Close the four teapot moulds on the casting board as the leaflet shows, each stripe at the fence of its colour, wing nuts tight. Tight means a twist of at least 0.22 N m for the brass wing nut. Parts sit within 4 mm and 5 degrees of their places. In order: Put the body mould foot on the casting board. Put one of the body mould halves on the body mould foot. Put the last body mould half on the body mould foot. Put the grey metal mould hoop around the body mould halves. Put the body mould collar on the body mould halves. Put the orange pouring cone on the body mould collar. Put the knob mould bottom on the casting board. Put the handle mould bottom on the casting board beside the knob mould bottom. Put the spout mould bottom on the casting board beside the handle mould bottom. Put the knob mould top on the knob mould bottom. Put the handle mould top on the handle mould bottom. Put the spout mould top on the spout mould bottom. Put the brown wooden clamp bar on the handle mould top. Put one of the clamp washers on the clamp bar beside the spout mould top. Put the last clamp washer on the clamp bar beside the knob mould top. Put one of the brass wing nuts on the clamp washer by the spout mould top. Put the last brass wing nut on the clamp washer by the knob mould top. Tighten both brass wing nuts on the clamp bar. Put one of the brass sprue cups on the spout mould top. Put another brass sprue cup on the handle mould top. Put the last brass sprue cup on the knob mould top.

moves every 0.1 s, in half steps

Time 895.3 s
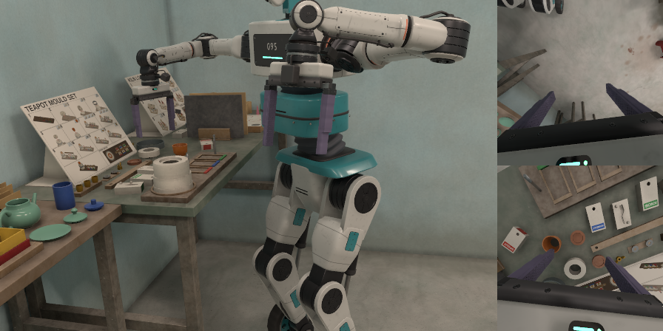C516 R410595701501600499425500434128e460524757 L519564505486598484574500433128e602514521

R464508602502520501500
R466508602502518501500e530512518 Le501500498
R466508602502518501500e525514514
R464510600502520501500
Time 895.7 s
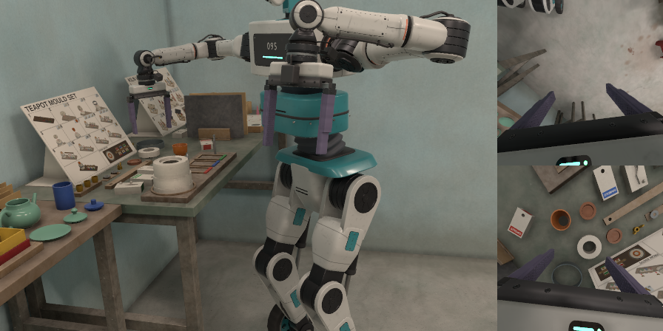C516 R402596723500600499416500445128e467526761 L519564505486598484574500433128e602515521

R466512602502520501500
R464514600501518503500
R467522592502516501500
R476542564502512501500
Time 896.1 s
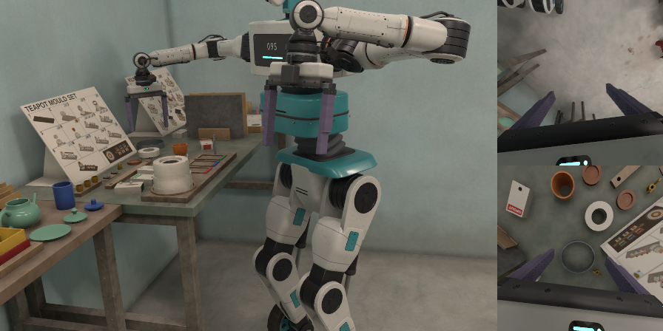C516 R395600745501600499409500458128e467525761 L519564505486598484574500433128e602515521

R486558531
R496552511502502501500
R499534502
R499516497
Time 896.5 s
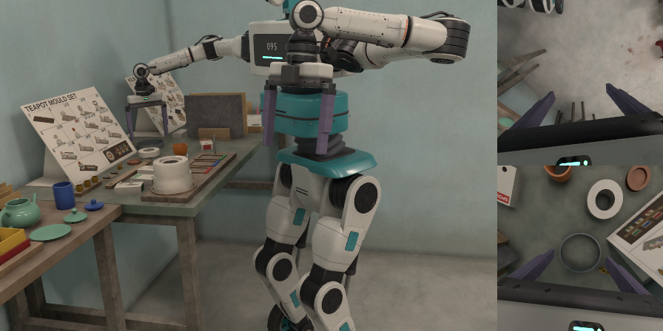C516 R393610749501600500408501460128e465525760 L519564505486598484574500433128e602515521

hold
hold
R500500500
R500502500
R502508501499500502500
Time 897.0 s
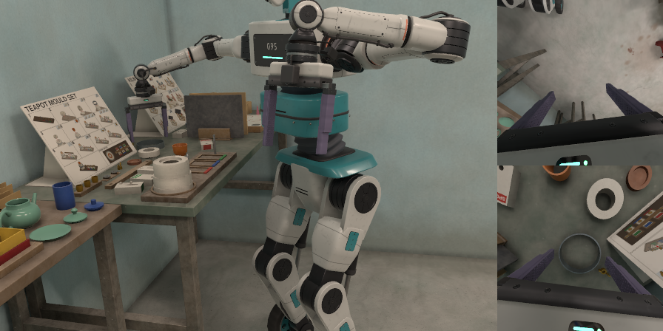C516 R393611749500600500408500460128e465525760 L519564505486598484574500433128e602515521

R503516499
R503524499
R498530499
R500528500
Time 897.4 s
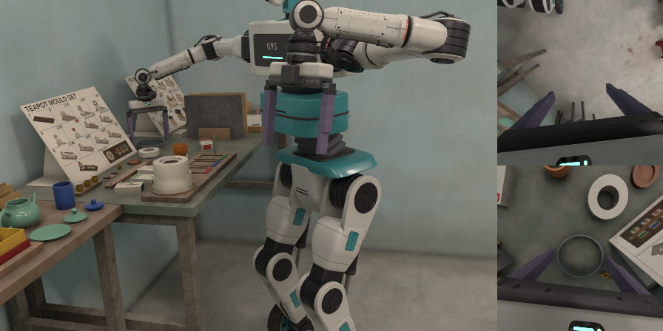C516 R393616749500600500408500460128e464525759 L519564505486598484574500433128e602515521

R500520500
R500510500
hold
R500500500
R500500500500500500460
R500500500500500500460
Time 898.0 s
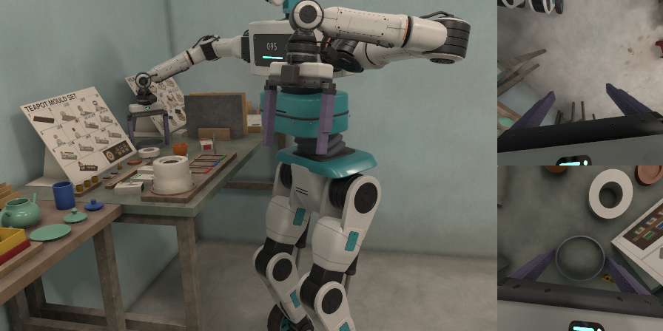C516 R393619749500600500408500460128e463525759 L519564505486598484574500433128e602515521

R500500500500500500460
hold
R500500500500500500460
R500500500500500500490
R500500500500500500490
R500500500500500500490
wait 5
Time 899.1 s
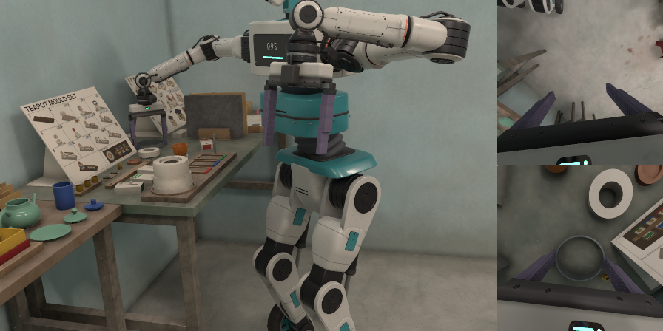C516 R393619749500600500408500460112e463525759 L519564505486598484574500433128e602515521

R500488500
R500470500
R501444496
R504424489e522506510
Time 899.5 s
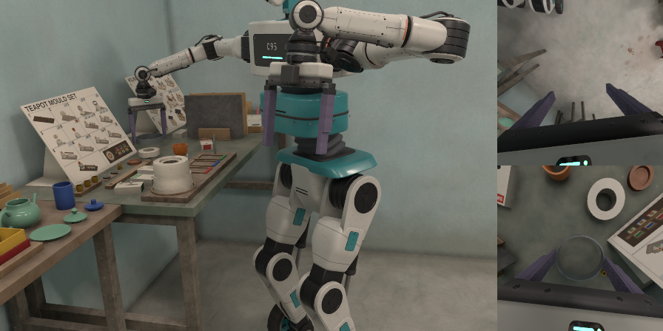C516 R393610748499600500408499460112e465525760 L519564505486598484574500433128e602515521

R512424464e520508510
R520434437e513508505
R526458414500498500500
R531478401
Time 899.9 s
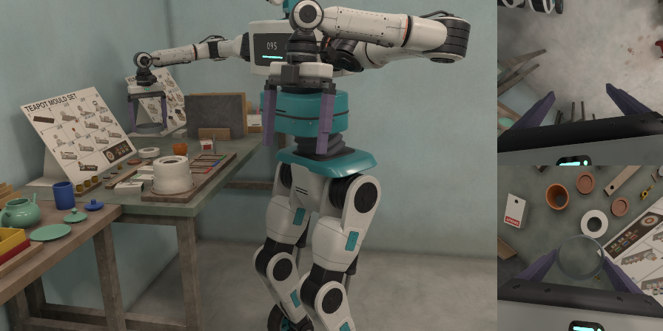C516 R398598733499600500408499460112e468526762 L519564505486598484574500433128e602514521

R533488395499498497500
R531490394499496497500
R531490394
R531488394498498499500
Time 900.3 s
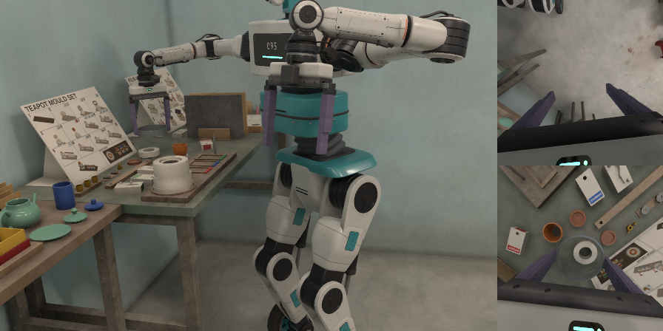C516 R405596711499600501409500458112e464525759 L519564505486598484574500433128e602514521

R531488394498498499500
R531488394
R533488395498498499500
R533488395498496499500
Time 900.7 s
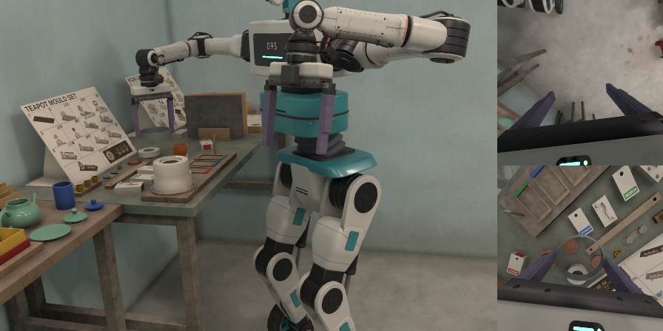C516 R412593688499600500410499457112e454522752 L519564505486598484574500433128e602514521

R531488396
R531488396e445480441
R533488395498498499500e444476432
R533486397500496500500e447476426
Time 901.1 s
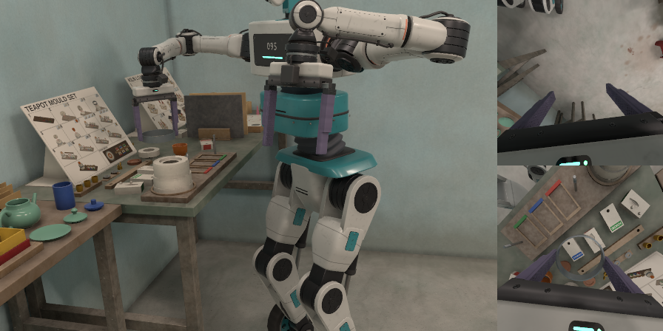C516 R419591665500600500411500455112e442518739 L519564505486598484574500433128e602515521

R531488396e449480419
R531488396498498499500e455482415
R531488394497498501500e461484410
R533488395497496501500e468482404
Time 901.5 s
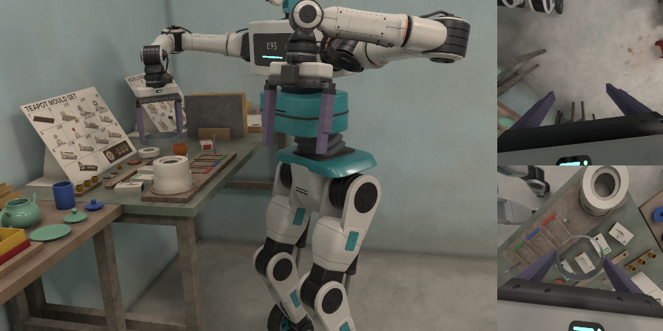C516 R426589642499600500411499454112e431514719 L519564505486598484574500433128e602514521

R531490396
R531494396
R533498395498498499500
R531498396
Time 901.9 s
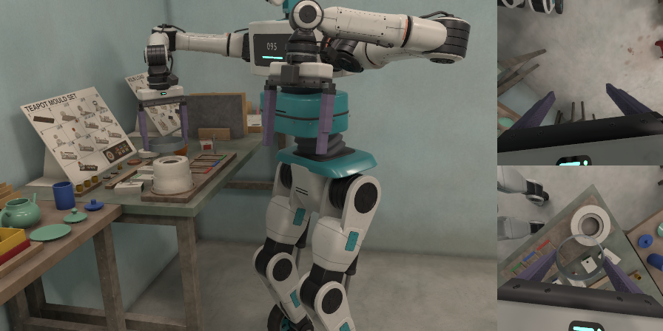C516 R433588619500600500412500452112e427512697 L519564505486598484574500433128e602515521

R528498404500498500500
R526500416499498502500
R517506444497498501500
R507512475
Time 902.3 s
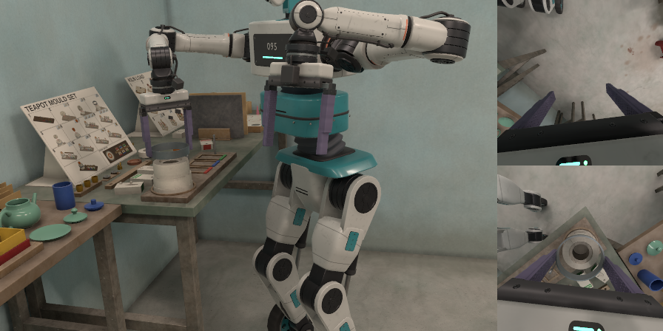C516 R438589604499600500413499451112e428512678 L519564505486598484574500433128e602515521

R500510494
hold
hold
hold
R500504500
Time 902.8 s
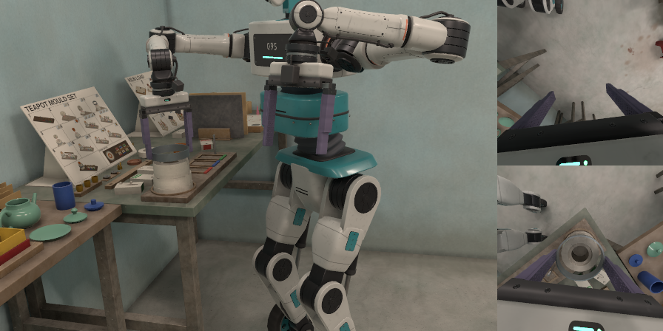C516 R438590603499600499413499451112e428513678 L519564505486598484574500433128e602515521

R500512500
R500518500
R500520500
R500522500e500506494
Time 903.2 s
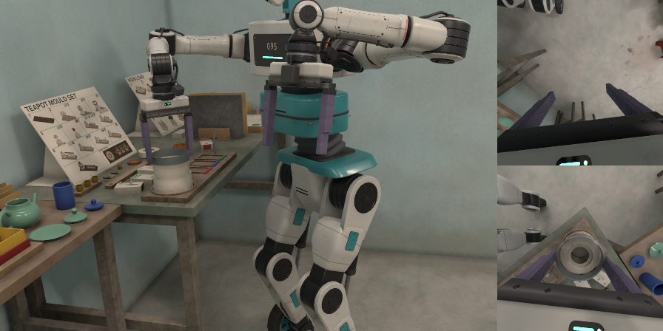C516 R438593603499600499413499451112e428515677 L519564505486598484574500433128e602515521

R500522500e500506494
R500522500e500510496
R500522500e500508500
R500522500
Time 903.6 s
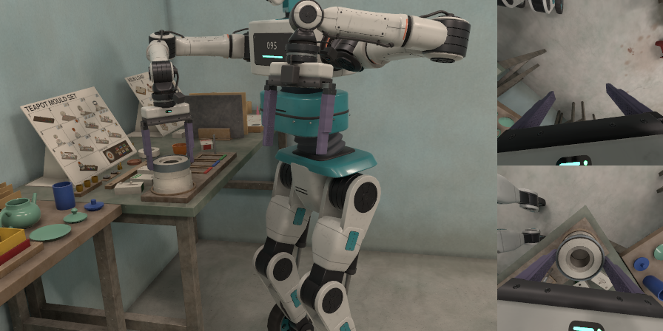C516 R437598603499600499413499451112e428517677 L519564505486598484574500433128e602515521

R502520501
R501516498
R500516500
hold
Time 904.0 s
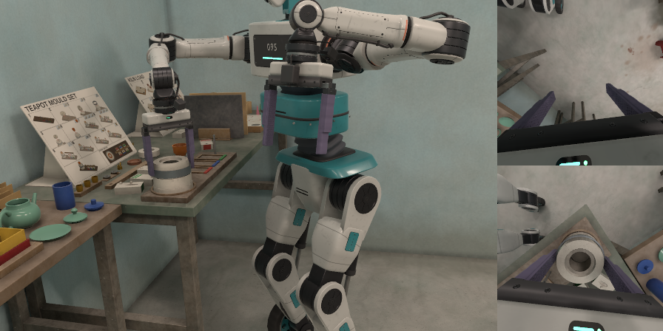C516 R438603603499600499413499451112e428519676 L519564505486598484574500433128e602515521

hold
hold
R500502500500500500513
hold
hold
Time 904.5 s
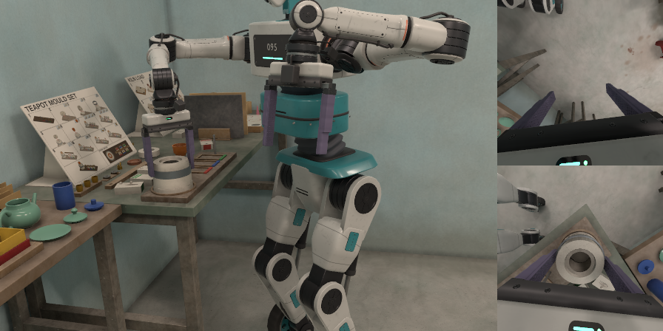C516 R438603603500600500413499451122e428519676 L519564505486598484574500433128e602515521

hold
hold
hold
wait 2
R500488500
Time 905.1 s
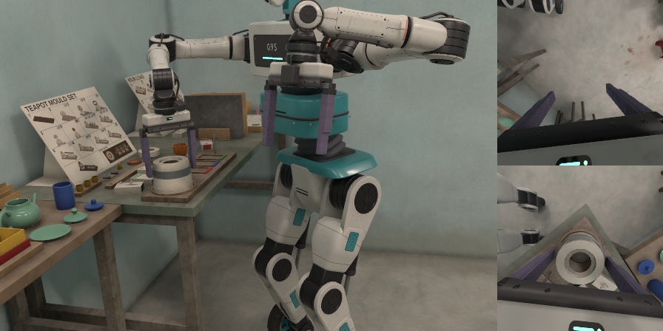C516 R438603603500600500413499451125e428519676 L519564505486598484574500433128e602515521

R500472500
R500446500
R498430506500500500479
R486444537
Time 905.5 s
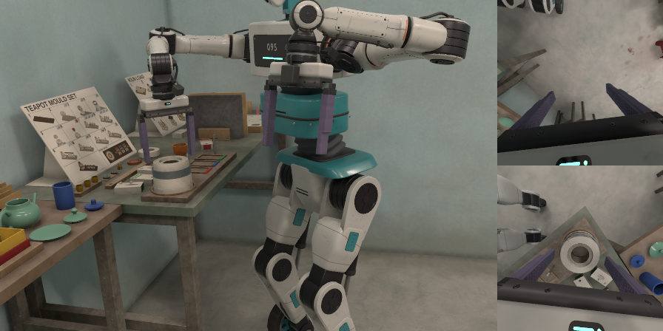C516 R437591605499600499413499451125e428514678 L519564505486598484574500433128e602515521

R476472570501502498500
R468494591
R467504599
R466510601502502501500e506502598
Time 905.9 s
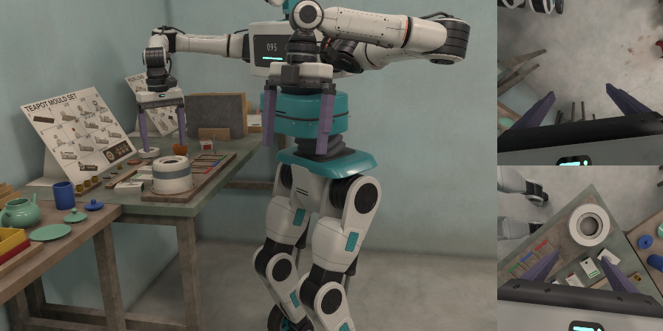C516 R430590624500600499412499452104e427513697 L519564505486598484574500433128e602515521

R464512600502504501500e513502597
R465512598
R465514598503504499500
R464512600
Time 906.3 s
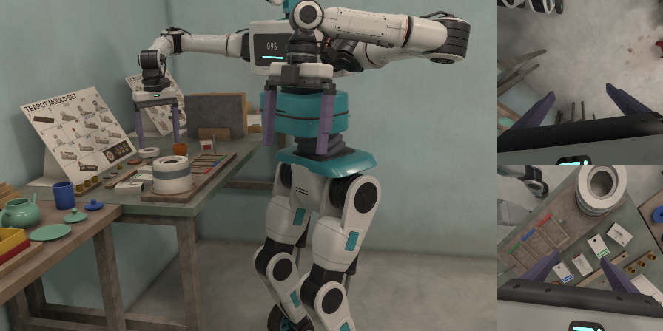C516 R422592646500600499411500455104e431515718 L519564505486598484574500433128e602515521

R464512600502502501500
R464512600502504501500
R464514600
R465514598
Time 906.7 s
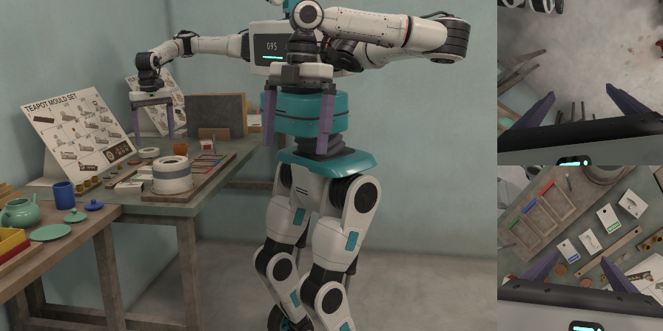C516 R414595668500600500410500456104e440519736 L519564505486598484574500433128e602515521

R465512598500502500500
R464512600500504500500
R464512600502504501500
R465512598
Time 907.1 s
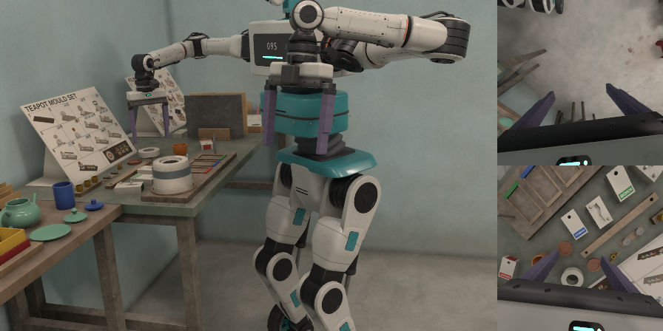C516 R407598690500600499409500458104e450522749 L519564505486598484574500433128e602515521

R465512598502502501500
R465514598502504501500
R467518594
R473532571
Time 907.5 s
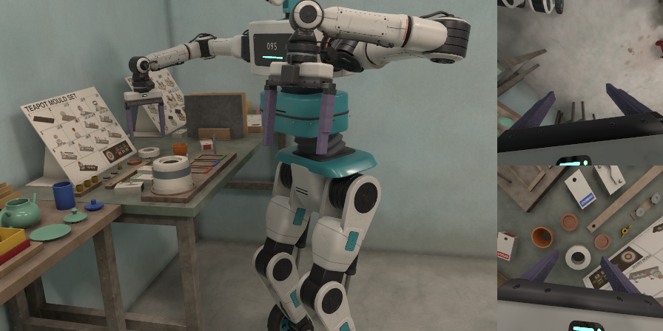C516 R399601710500600500409500460104e458523755 L519564505486598484574500433128e602515521

R483544545502502501500
R492542521
R498530506
R500516500500500500500
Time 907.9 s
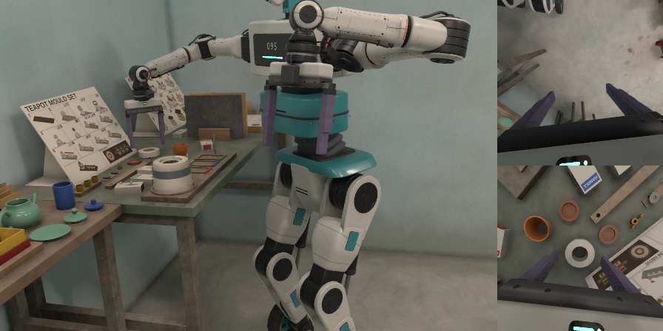C516 R398609714500600500408500460104e458524755 L519564505486598484574500433128e602515521

hold
hold
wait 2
R500506500
R501516498
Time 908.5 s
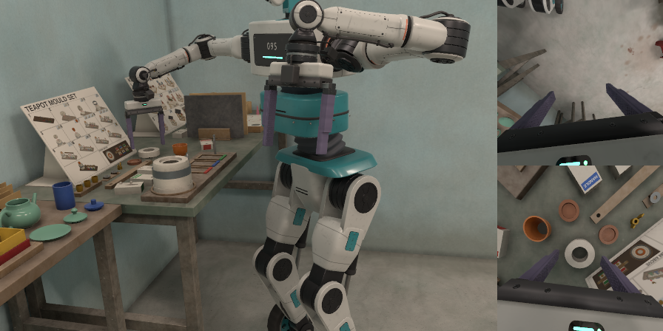C516 R398610714500600500408500460104e458524755 L519564505486598484574500433128e602515521

R501526498
R501532498
R502528501
R500520500
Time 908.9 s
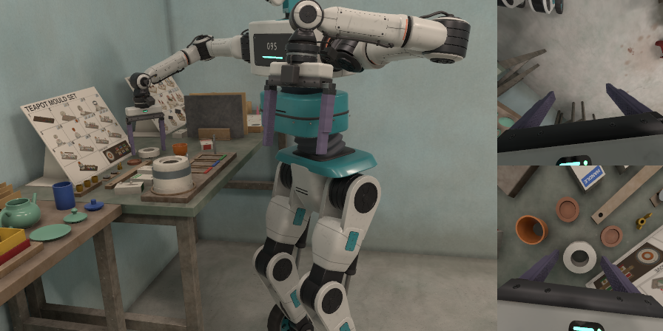C516 R398616714500600500408500460104e457524754 L519564505486598484574500433128e602515521

R500510500
hold
hold
R500500500500500500460
R500500500500500500460
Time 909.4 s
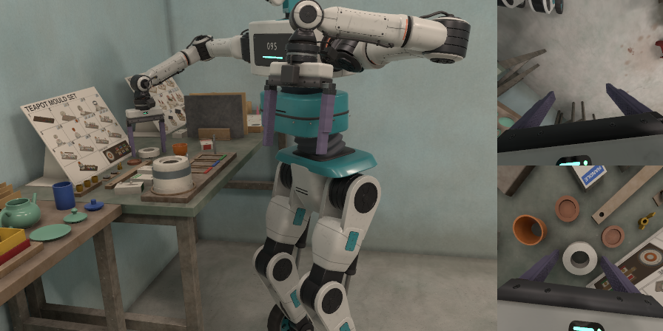C516 R398617714500600500408500460104e456524754 L519564505486598484574500433128e602515521

R500500500500500500460
R500500500500500500460
R500500500500500500490
R500500500500500500490
R500498500500500500490
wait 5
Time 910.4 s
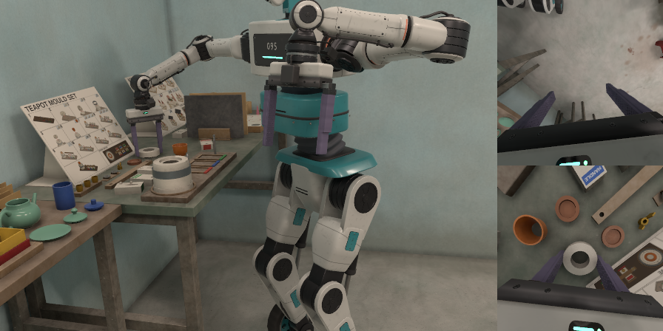C516 R398617714500600500408500460078e456524754 L519564505486598484574500433128e602515521

R500488500
R500470500
R501444498
R504424489
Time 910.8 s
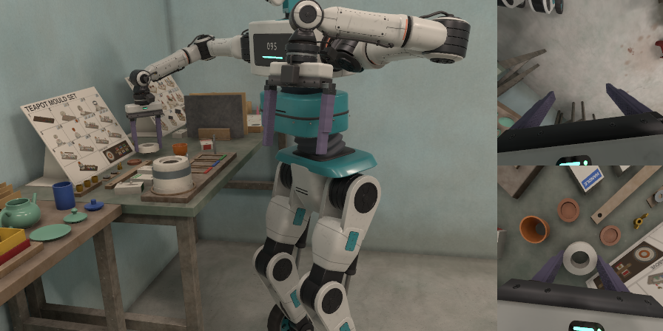C516 R398611714500600500408500460078e458524755 L519564505486598484574500433128e602515521

R514422463
R524434436
R531456413500498500500
R536476400500496500500
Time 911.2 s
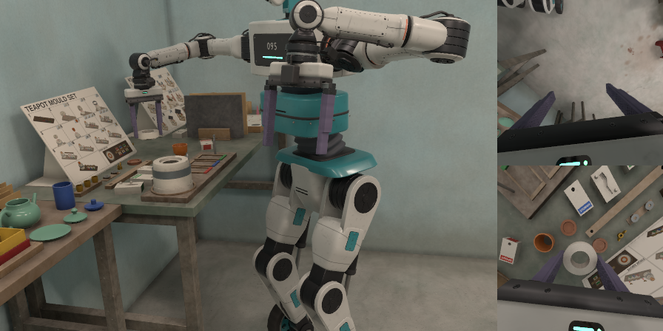C516 R403597701499600500408499460078e456523754 L519564505486598484574500433128e602514521

R537484396
R535484396499496497500
R537484396e451488449 Le500502500
R537486396498496499500e452482446
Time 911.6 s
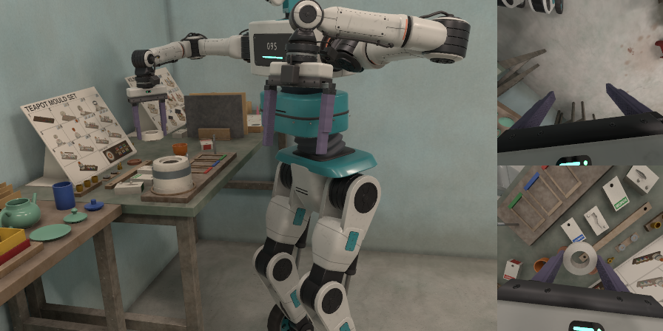C516 R411593679500600501409500457078e446522744 L519564505486598484574500433128e602515521

R535484396e451488439
R537484396500498500500e450488428
R537486396500496500500
R537484396
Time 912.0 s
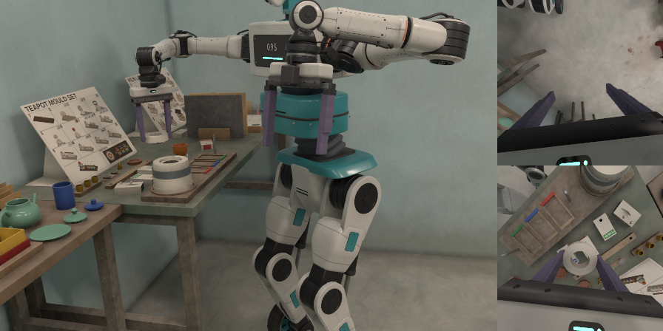C516 R419590656499600501411500455078e435519729 L519564505486598484574500433128e602515521

R537484396498498499500
R535484396498498499500
R537486396498496499500
R537492396
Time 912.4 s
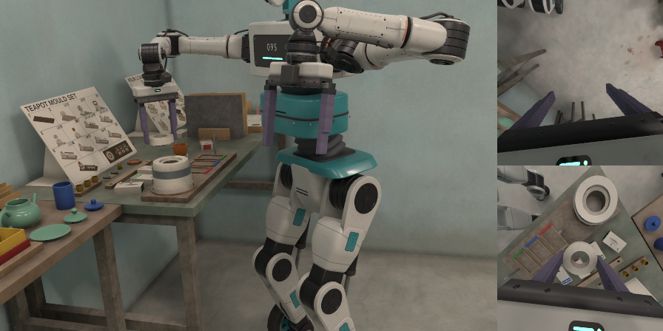C516 R427587633500600501411500454078e428516708 L519564505486598484574500433128e602515521

R537496396498496499500
R537498396e496490398
R534500404497498501500
R528500414499498502500
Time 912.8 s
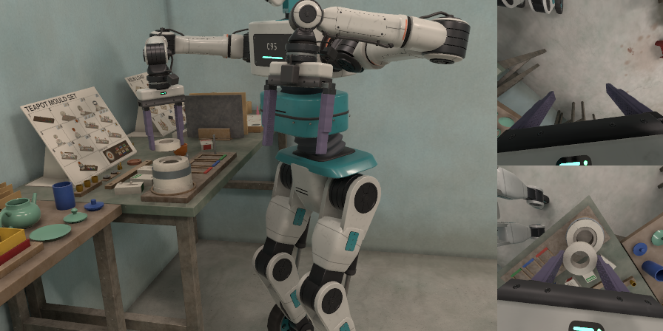C516 R435586611500600501412501452078e427515685 L519564505486598484574500433128e602515521

R519508445
R509514476
R502510494
R500502500498498499500
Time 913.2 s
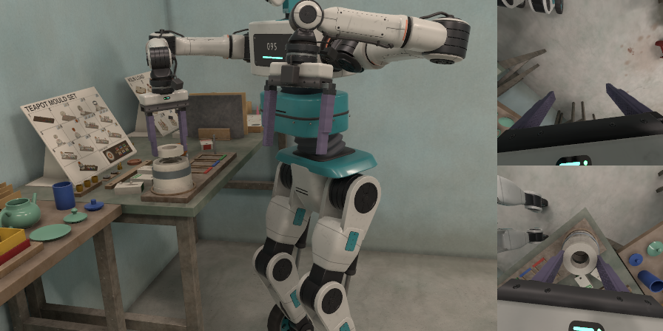C516 R438588603500600501413500451078e428516677 L519564505486598484574500433128e602515521

R500500500
hold
hold
R500504500
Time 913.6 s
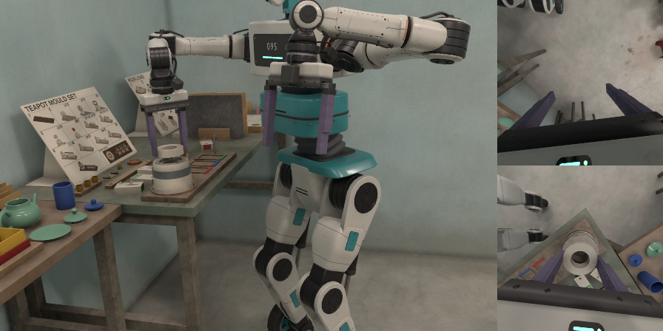C516 R438588603500600500413500451078e428516678 L519564505486598484574500433128e602515521

R501510498
R501516498
R499518497
R498516499
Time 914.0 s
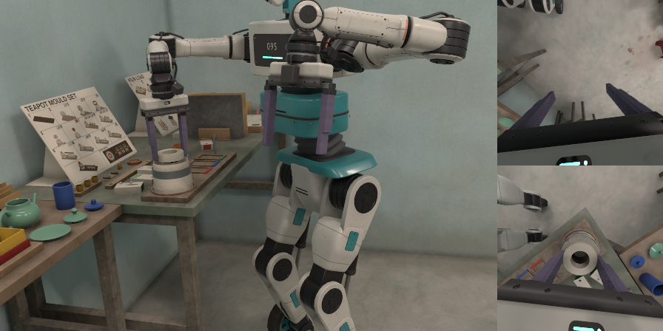C516 R438592603500600500413500451078e428518677 L519564505486598484574500433128e602515521

R500512500
hold
hold
R500502500500500500516
hold
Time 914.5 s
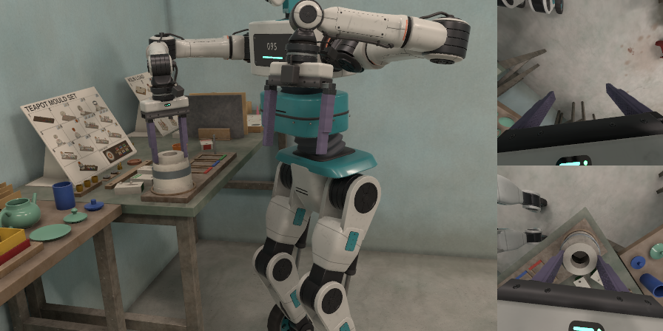C516 R438593603500600500413500451078e428518677 L519564505486598484574500433128e602515521

hold
hold
R500500500
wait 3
R500488500
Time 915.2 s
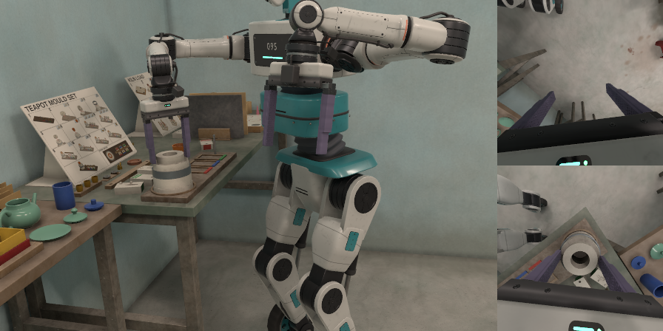C516 R438593603500600500413500451094e428519677 L519564505486598484574500433128e602515521

R501474503500500500487
R500458511
R497452525
R493468557500502500500
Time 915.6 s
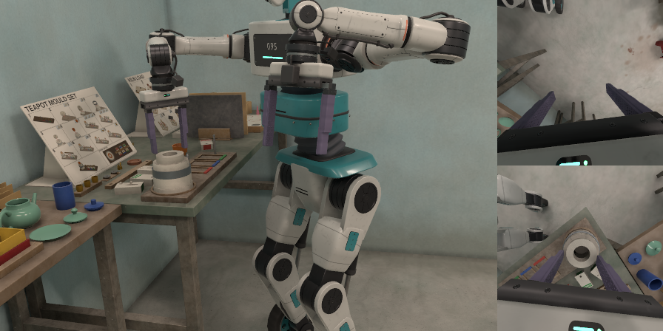C516 R437585606500600500413500451081e427515680 L519564505486598484574500433128e602515521

R493490587500504500500
R491504603
R493510604501502498500
R493516604501504498500
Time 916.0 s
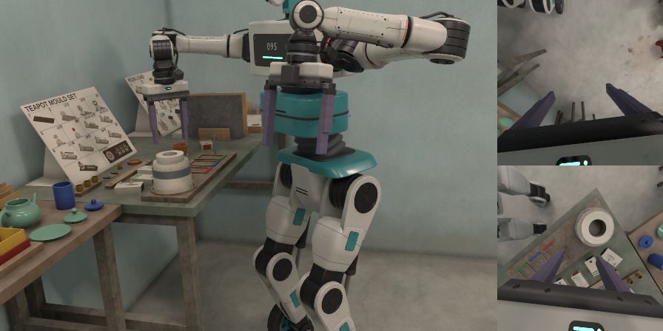C516 R436585626500600499412499453081e427515701 L519564505486598484574500433128e602515521

R491520603e521508604
R491520603503502499500e528504600
R493518602503504499500
R493520602
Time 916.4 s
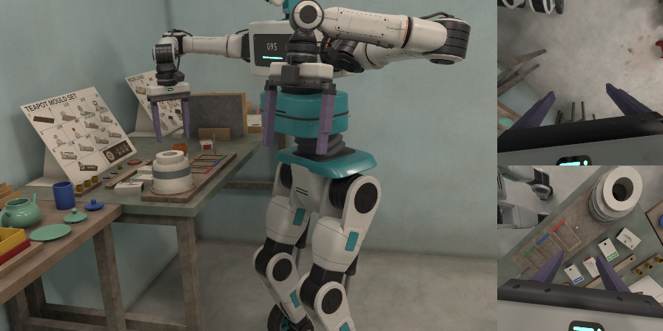C516 R434589649500600499411500455081e433518724 L519564505486598484574500433128e602515521

R492520602502502501500
R492520602502504501500
R492518602
R492518602
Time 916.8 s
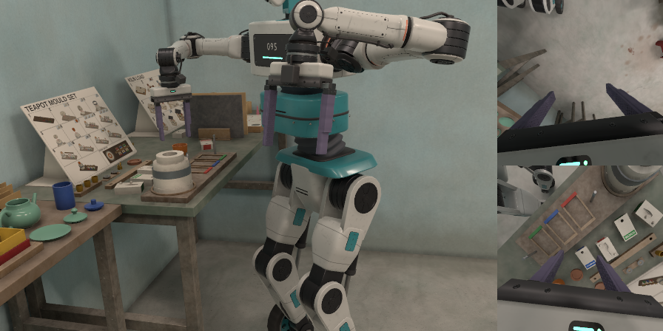C516 R432593671500600499410499457081e447522745 L519564505486598484574500433128e602515521

R491520603503502499500
R492520602503504499500
R492518602500504500500
R492518602500504500500
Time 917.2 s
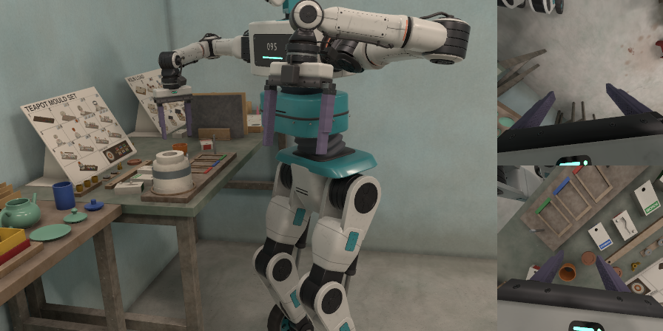C516 R430597693500600499409500459081e465524760 L519564505486598484574500433128e602515521

R490520599
R492526584502502501500e564506524
R495530564502502501500e542508514
R495530535
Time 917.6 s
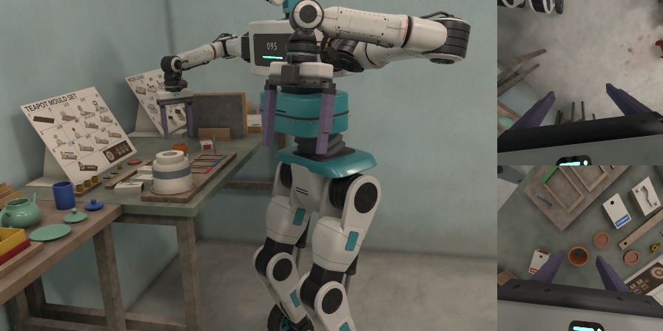C516 R428603711500600499408500460081e479525766 L519564505486598484574500433128e602515521

R499526513
R499514502
hold
hold
hold
